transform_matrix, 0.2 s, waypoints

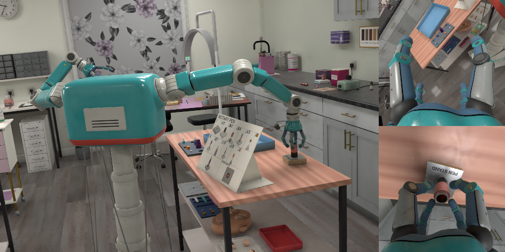R 201 -797 85, 1 0 -100, 98 -21 1, 44, tips 0 -28 123, 28 0 123, 0 29 123, -29 0 123. L 389 222 434, 9 -76 -64, -96 -23 14, 126, tips 0 73 123, 73 0 123, 0 -73 123, -73 0 123. Base. Camera -1762 -783 658, 95 24 -22, 22 -97 -9
right matrix: 0.213 0.977 0.007 0.201 0.977 -0.213 -0.003 -0.797 -0.001 0.007 -1.000 0.085; gripper: 0.044; thumb: 0.000 -0.028 0.123; index: 0.028 0.000 0.123; middle: 0.000 0.029 0.123; ring: -0.029 0.000 0.123
left matrix: 0.257 -0.962 0.090 0.389 -0.608 -0.234 -0.759 0.222 0.751 0.141 -0.645 0.434; gripper: 0.126; thumb: 0.000 0.073 0.123; index: 0.073 0.000 0.123; middle: 0.000 -0.073 0.123; ring: -0.073 0.000 0.123
base: 0.000 0.000 0.000

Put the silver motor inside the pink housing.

right matrix: 0.212 0.977 0.014 0.203 0.977 -0.212 -0.004 -0.793 -0.001 0.015 -1.000 0.112; gripper: 0.043; thumb: 0.000 -0.029 0.123; index: 0.029 0.000 0.123; middle: 0.000 0.028 0.123; ring: -0.028 0.000 0.123
left matrix: 0.257 -0.962 0.091 0.389 -0.608 -0.234 -0.759 0.222 0.752 0.140 -0.645 0.434
base: -0.001 0.000 0.000
